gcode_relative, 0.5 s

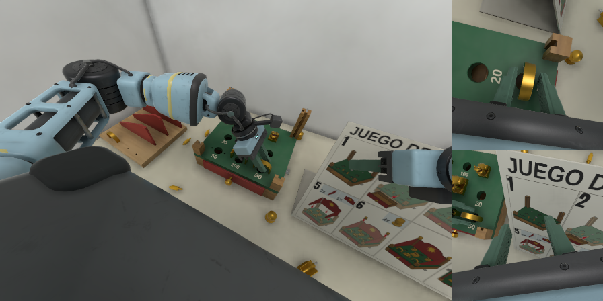R 465 -146 246, 52 24 -82, 43 -90 0, 49. L 467 54 108, 0 -57 -82, -100 1 0, 31. Base. Camera 180 35 506, 55 29 -78, 47 -88 0

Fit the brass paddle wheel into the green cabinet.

T2 G91 G1 X-3.7 Y10.5 Z31.8 A0.0 B0.0 C0.5 S56.6
